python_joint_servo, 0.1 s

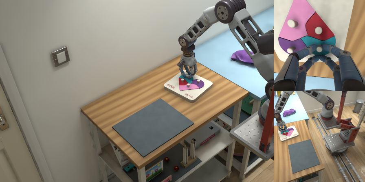R joints -1 47 95 -5 39 -3, 860 -6 861, -2 -5 -100, 99 13 -3, 12, tips 18 -13 146, 18 15 145, -18 8 147, -18 -7 147. Torso joints 443. Base. Camera -296 1159 2113, 64 -43 -64, -61 -79 -8
arm.servo_j([-0.012, 0.817, 1.662, -0.085, 0.689, -0.057])
arm.gripper.move(0.012)
arm.move_thumb(0.018, -0.013, 0.146)
arm.move_index(0.018, 0.015, 0.145)
arm.move_middle(-0.018, 0.008, 0.147)
arm.move_ring(-0.018, -0.007, 0.147)
torso.move(0.443)
base.move(0.000, 0.000, 0.000)

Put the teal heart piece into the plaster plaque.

arm.gripper.move(0.020)
arm.move_thumb(0.018, -0.019, 0.146)
arm.move_index(0.018, 0.020, 0.146)
arm.move_middle(-0.018, 0.013, 0.147)
arm.move_ring(-0.018, -0.012, 0.147)
